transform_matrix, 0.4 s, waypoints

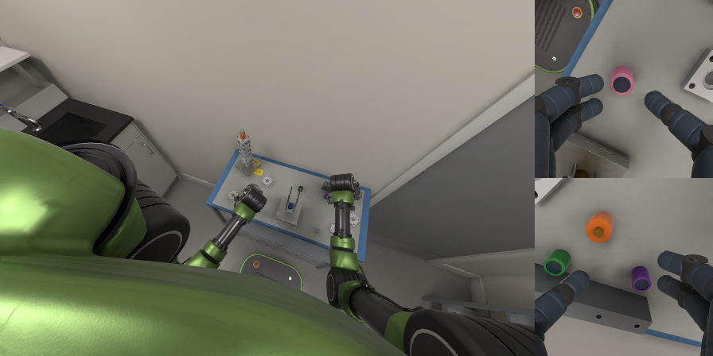R 532 -185 93, 7 5 -100, -47 88 1, 58, tips 0 -39 145, 12 37 146, -12 36 146. L 374 193 75, 0 0 -100, 87 50 0, 35, tips 0 27 146, 12 -25 147, -12 -25 147. Base. Camera 94 23 910, 46 17 -87, 34 -94 0
right matrix: -0.880 -0.469 0.071 0.532 -0.466 0.883 0.054 -0.185 -0.088 0.015 -0.996 0.093; gripper: 0.058; thumb: 0.000 -0.039 0.145; index: 0.012 0.037 0.146; middle: -0.012 0.036 0.146
left matrix: -0.497 0.868 0.000 0.374 0.868 0.497 0.005 0.193 0.004 0.002 -1.000 0.075; gripper: 0.035; thumb: 0.000 0.027 0.146; index: 0.012 -0.025 0.147; middle: -0.012 -0.025 0.147
base: 0.000 0.000 0.000

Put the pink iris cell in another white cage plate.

right matrix: -0.996 -0.088 0.000 0.580 -0.088 0.996 0.004 -0.254 0.000 0.004 -1.000 0.075; middle: -0.012 0.037 0.147
left matrix: -0.497 0.868 0.000 0.374 0.868 0.497 0.004 0.192 0.003 0.002 -1.000 0.071; index: 0.012 -0.026 0.147; middle: -0.012 -0.026 0.147
